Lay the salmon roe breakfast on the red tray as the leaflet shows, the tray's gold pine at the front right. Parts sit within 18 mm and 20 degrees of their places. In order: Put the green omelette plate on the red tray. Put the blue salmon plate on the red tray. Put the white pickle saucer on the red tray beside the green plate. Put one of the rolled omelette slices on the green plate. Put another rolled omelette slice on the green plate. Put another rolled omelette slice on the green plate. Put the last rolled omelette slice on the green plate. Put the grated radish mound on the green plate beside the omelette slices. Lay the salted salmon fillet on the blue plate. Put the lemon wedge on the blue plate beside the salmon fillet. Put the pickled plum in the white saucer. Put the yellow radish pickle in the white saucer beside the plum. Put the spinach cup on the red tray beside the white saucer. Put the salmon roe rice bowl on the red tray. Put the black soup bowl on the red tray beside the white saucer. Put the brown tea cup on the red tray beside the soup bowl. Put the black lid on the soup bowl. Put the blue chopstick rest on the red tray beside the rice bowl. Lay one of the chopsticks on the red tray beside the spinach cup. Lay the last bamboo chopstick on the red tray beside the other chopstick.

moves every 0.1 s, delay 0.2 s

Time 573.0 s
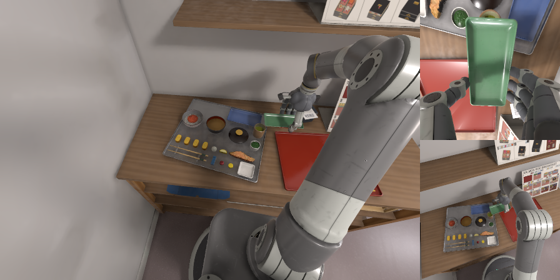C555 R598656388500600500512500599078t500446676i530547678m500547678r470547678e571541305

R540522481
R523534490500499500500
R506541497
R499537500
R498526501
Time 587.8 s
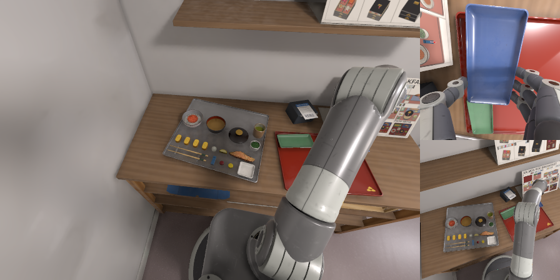C555 R656675371500600499494499400093t500441676i530558678m500557678r470556678e582562323

hold
hold
hold
hold
R500504499500499500500
R501509499500497500500
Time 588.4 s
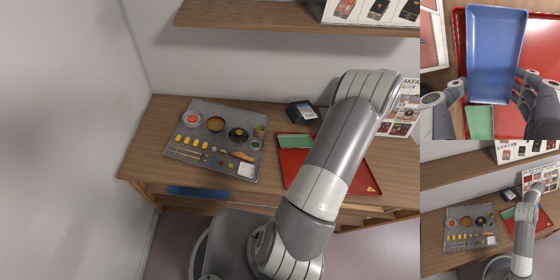C555 R656679371500600500494500400093t500441676i530558678m500557678r470556678e582563324

R501512499e506505500
R500511499e505504500
R500507499
R499504500
hold
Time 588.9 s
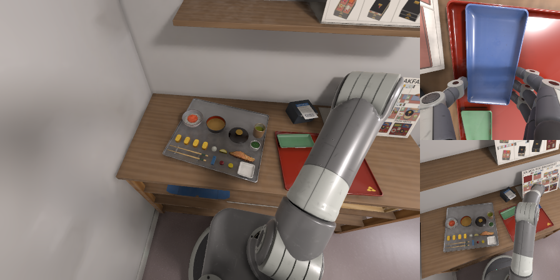C555 R656684371500600500496500400093t500441676i530558678m500557678r470556678e584565324

R500500500
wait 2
R500500500t500511500i500494500m500494500r500494500
Rt500499500i500500501m500499500r500499500
Rt500498500i500502500m500502500r500502500
Rt500498500i500503500m500503500r500503500
Rt500497500i500504500m500504500r500504500
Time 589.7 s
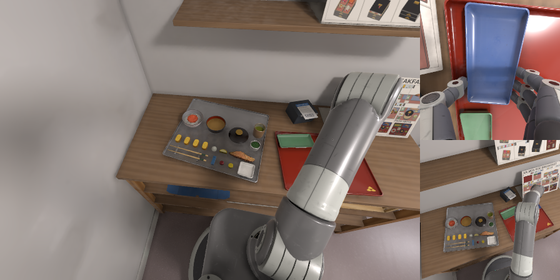C555 R656685371501600500496500400094t500440676i530559678m500557678r470556678e584566324

Rt500495500i500506500m500506500r500507500
Rt500495500m500504500r500505500
Rt500497500i500502500
hold
Ri500499500
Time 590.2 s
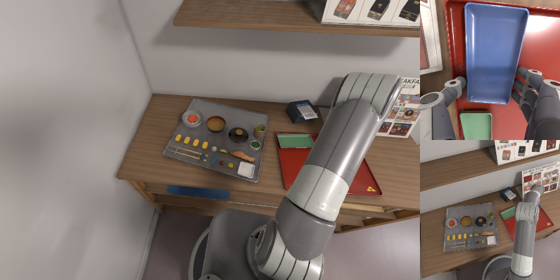C555 R656685371500600500496500400106t500435676i530565678m500564678r470564678e584566324

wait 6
R500499500501500500500
R500497499504500500500
R500495498506500500500
R500494498507500500500
R500496501505500500500
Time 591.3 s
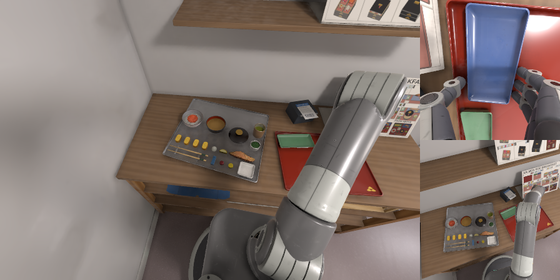C555 R656684371500600504496504400106t500434676i530564678m500564678r470564678e584564323

R500499506502500500500
R500500510501500500500
R500500512
R500499512
R501500511
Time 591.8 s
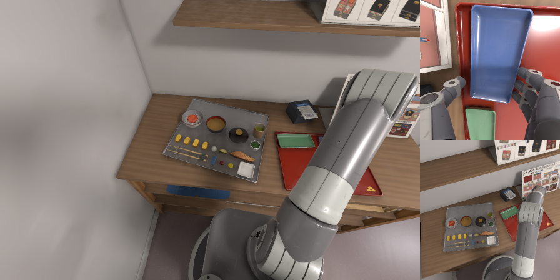C555 R656683374500599510496510401107t500434676i530565678m500564678r470564678e585562321

R500498507i500498500
R500494502
R500489499
R500485498i500497500
R500486499i500499500
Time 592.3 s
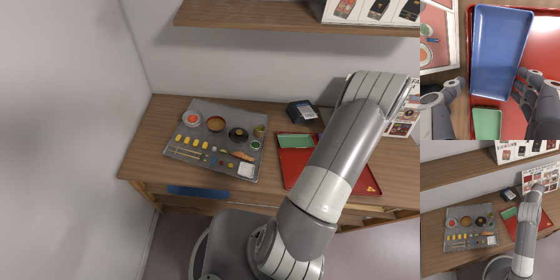C555 R656681377500599510496510401107t500434676i530565678m500564678r470564678e585564322

R500492500
R500497500i500501500
hold
R500500500
hold
hold
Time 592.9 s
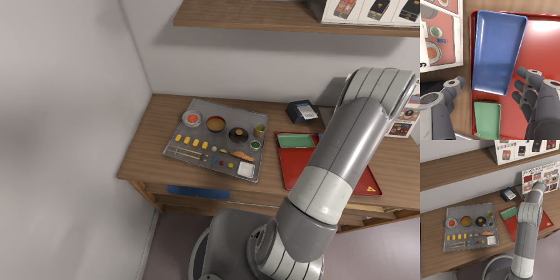C555 R656676377501599511496511401107t500434676i530564678m500564678r470564678e584561321

Rt500498500i500504500m500501500r500504500
Rt500492502i500519499m500508502r500514499
Rt500485502i500537493m500517501r500540492
Rt500477500i500549484m500519501r500549485
Rt500484500i500540482m500518499r500539485
Ri500525484r500521488
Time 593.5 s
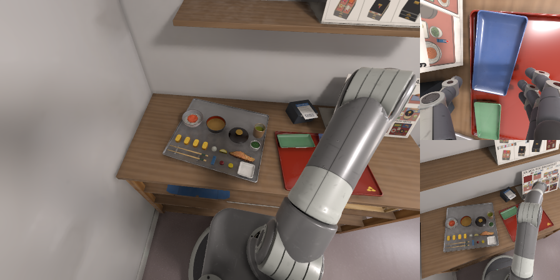C555 R656676377500599510496510401130t500424678i530591676m500577680r470590675e584561321

Rt500494498r500511491
hold
Ri500504496
R500497500t500507500i500503497m500491500
R499492499t500512500m500488500
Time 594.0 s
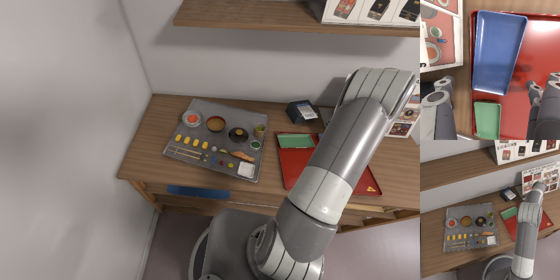C555 R656676377500599510496510401152t500409676i530622660m500591678r470620661e584561321

R491489497500499500500t500511500m500490499
R478489493500498500500t500509499m500491499
R464491489499493500500t500507499m500490499
R453496486499486500500t500507500m500489500
R447500484499480500500t500506500m500488500
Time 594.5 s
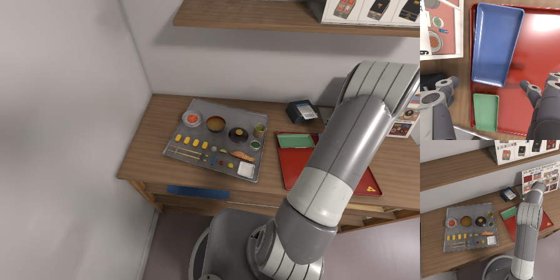C555 R649672375500599511499511401131t500422676i530621660m500576678r470620661e580556319

R443501482498475500500t500507500m500488500
R441500481498472500500t500507500m500488500
R440500481498471500500t500508500m500490500
R440500481497471500500t500508500m500495500
R441501482497471500500t500509500m500496500e483483478
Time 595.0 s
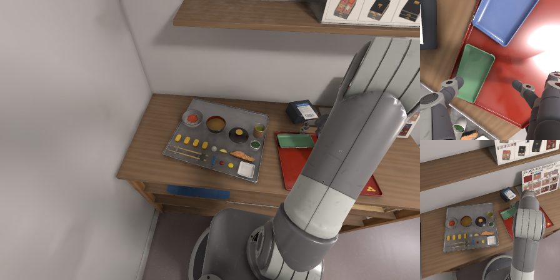C555 R618672365497600508543509410103t500431676i530621660m500558678r470620661e567541308

R440501482498471500500t500509499m500498500e484484478
R441500481499472500500t500498500
R440500481499471499500t500503500i500502498m500489499r500503497
R441501482498471499500t500501500i500504496m500499500r500505495
R441501482498472499500t500505500i500504496m500502500r500505495
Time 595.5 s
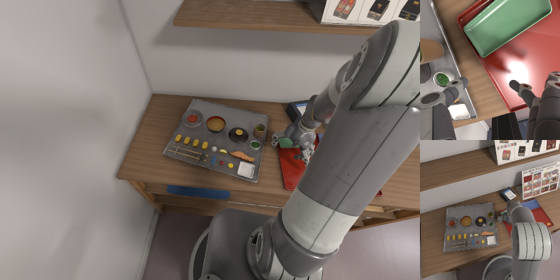C555 R585672355496600504585505447090t500439676i530621660m500553678r470620661e556531295

R441501482499472499500t500505500
R440500481499471500500i500503497r500503497
R440500481499471500500m500501500
R441501481500472499500i500503497r500506495
R442501481500472499500i500503497
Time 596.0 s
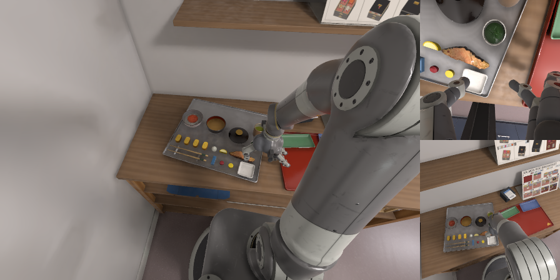C555 R551672345498600500600502501085t500444676i530619662m500552678r470618663e546526284

R445500483500476500500i500503497
R451501485500482500500i500507494
R461504488500489501500
R472508491499495501500
R484510495i500503497
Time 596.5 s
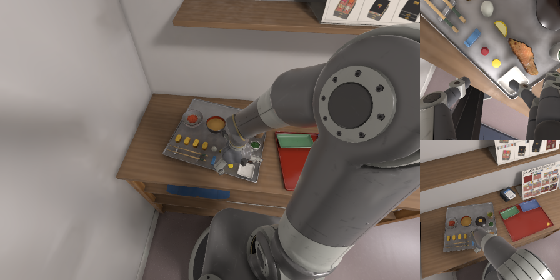C555 R521673335501600501589499545085t500444676i530620661m500552678r470624657e538525278

R494507499500500501500
R499503500
R501501499
hold
hold
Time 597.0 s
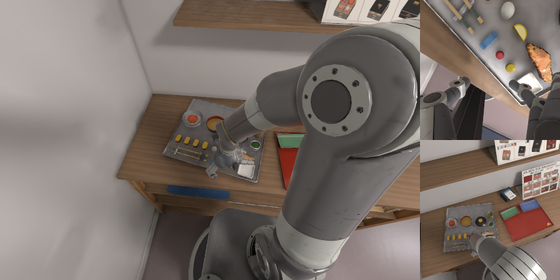C555 R515677333500600500588500547085t500444676i530624657m500552678r470624657e535526282

hold
R500503500
R500508500
R500513500
R500515499
R501514499
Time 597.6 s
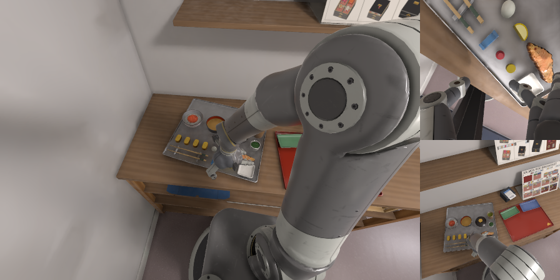C555 R515678333500600500588500547085t500444676i530625657m500552678r470624657e535526283

R501511500
R500507500
R499503501
R498501504
R496500507
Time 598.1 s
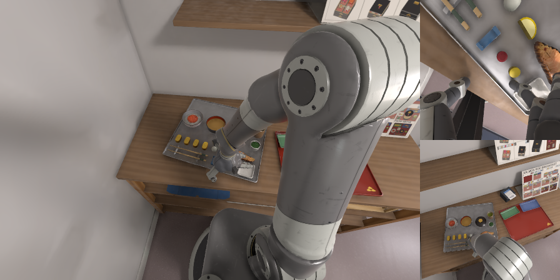C555 R515685333500600500588500547085t500444676i530625657m500552678r470624657e533529290

R495500509
R495499508
R498495503
R501490498
R501483498
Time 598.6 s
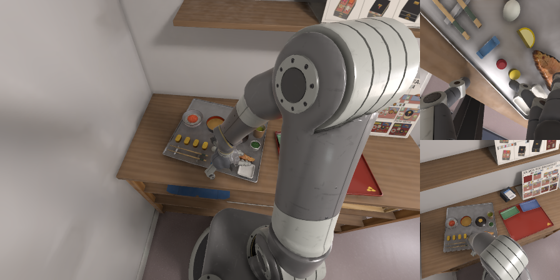C555 R513685337500600500588500547085t500444676i530625657m500552678r470624657e532530292

R501480499
R500485500
R500493500
hold
hold
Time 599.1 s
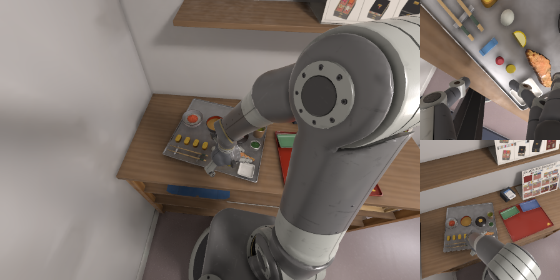C555 R514677336500600500588500547085t500444676i530625657m500552678r470624657e535527284

hold
R501495500t500501500m500497500
R502491500t500506500i500497503m500491500r500498501
R509490500500504500500t500502500i500500501m500497500r500500499
R518492501500509500500m500501500r500501499
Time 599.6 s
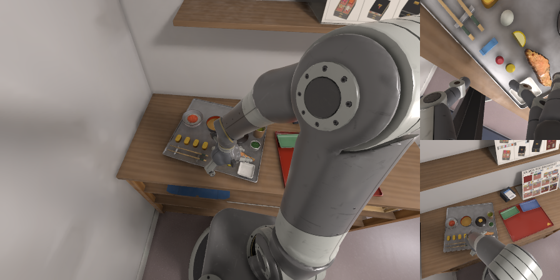C555 R514676336500600500588500547084t500445676i530625657m500552678r470624657e535526283

R525496502500517500500i500501499m500504500
R528501501500525500500
R531503501500530500500
R533503502500532500500i500502498
R530503502499529499500
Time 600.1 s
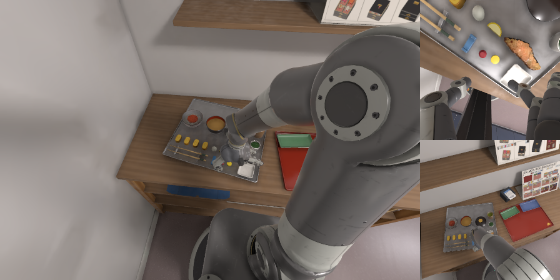C555 R524673337500600500597500523080t500447676i530623658m500550678r470625657e538525279

R525503501499524499500
R520503501500517499500
R516503500501511499500
R509503500500505500500
R502503500500501500500
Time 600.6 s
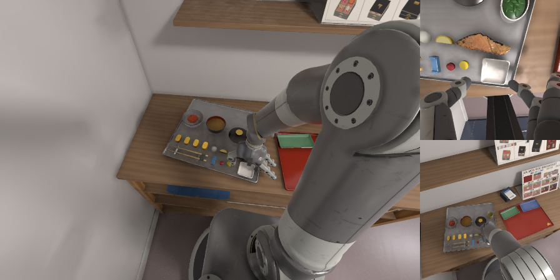C555 R539675337500600500596500473080t500447676i530623659m500551678r470625657e541525280

hold
hold
hold
R500503500
R499507500
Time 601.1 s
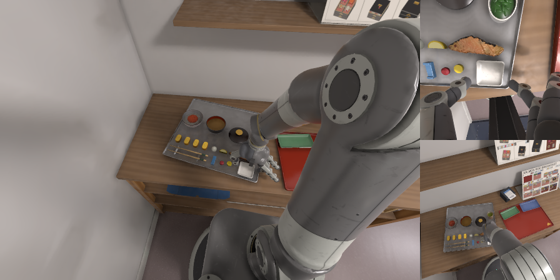C555 R542676338500600500595500468080t500447676i530623659m500551678r470625657e541525281

R498512500500501500500
R498514500
R499513501
R500511500
R500507500
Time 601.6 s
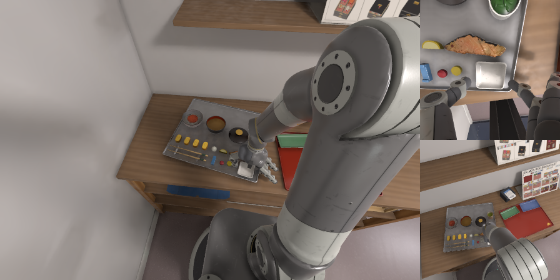C555 R541681337500600500595500468080t500447676i530623659m500551678r470625657e540527286

R500503500
R497501501
R494501502
R497502501
R501504499
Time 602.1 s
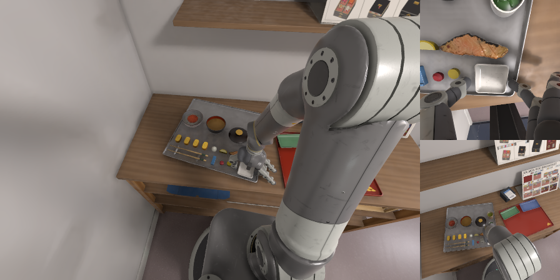C555 R540684338500600500595500468080t500447676i530623659m500551678r470625657e540528290

R502505499
R501503500
hold
hold
Rt500508500i500502498m500495501
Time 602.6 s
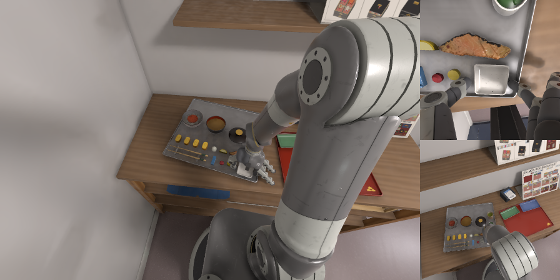C555 R540686338500600500595500467080t500447676i530623659m500551678r470625657e539529292

R500502500t500510500
Rt500505499m500495500
Rt500505500m500495500
Rt500504500
Rm500495500
hold
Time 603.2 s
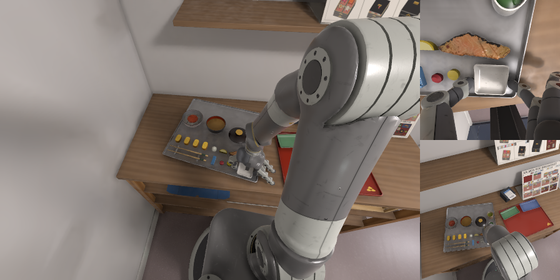C555 R540686338500600500595500468072t500453676i530622659m500549678r470625657e539529292

Rm500495500
Rt500501499m500498500
Rt500505499i500500499m500493500r500496503
Ri500497503r500493506
Ri500495504r500493506
Ri500496503r500492506
Rr500492506
Ri500496503r500493505
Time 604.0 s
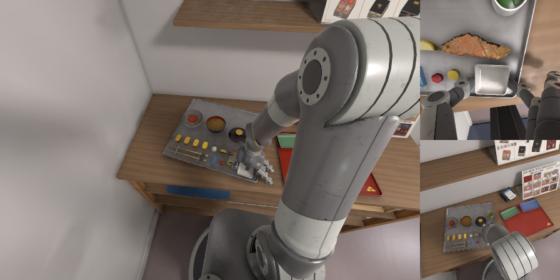C555 R540686338500600500595500468068t500456676i530618663m500548678r470619662e539529292

R500499500i500495503r500493505
R500495500
R502486500i500496502r500496502
R507476501i500495503
R519473504500499500500
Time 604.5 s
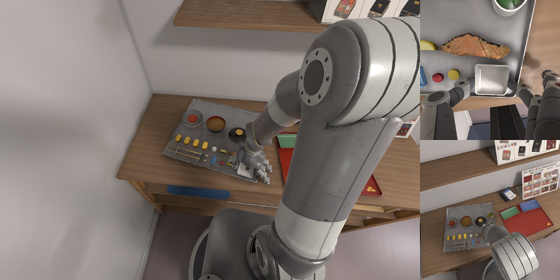C555 R540685338500600500595500468068t500456676i530611668m500547678r470609669e539529290

R535477507500497500500r500499501
R548484509499496500500
R554491510499496500500
R557496511500495500500
R558498511500495499500
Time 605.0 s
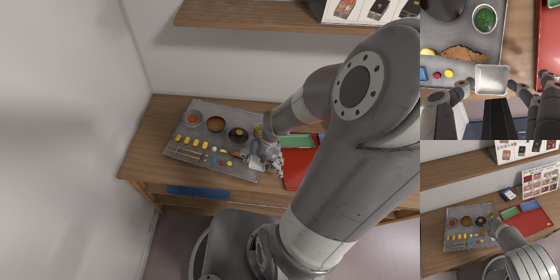C555 R554673341500600500596500471068t500456676i530606670m500547678r470606671e544525281

R558500510500495499500
R557500511500495499500e523508516
R558500511500495499500
R558500511500495500500
R557500510500495500500
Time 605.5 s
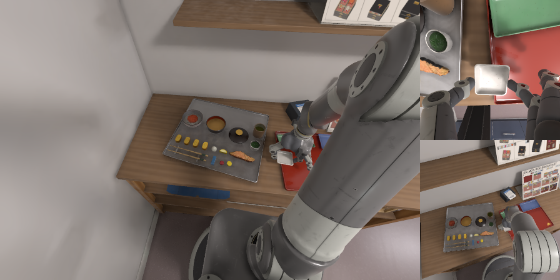C555 R587672346500600500598500481068t500456676i530606671m500547678r470606671e555529289

R557500510501496499500
R554502510501496499500
R548506509500496499500
R535511507
R519516503
